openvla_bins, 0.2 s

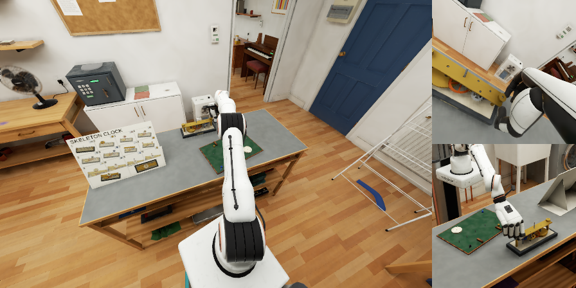R -23 -194 1163, 1 70 72, -31 -68 66, 14, tips 25 42 155, 24 94 158, 9 62 106, -14 57 94, -31 55 85. Camera 783, 0 -70 -72

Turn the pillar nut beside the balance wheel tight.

131 123 132 128 128 128 24 128 128 128 128 128 127 128 128 128 128 128 128 128 128 128
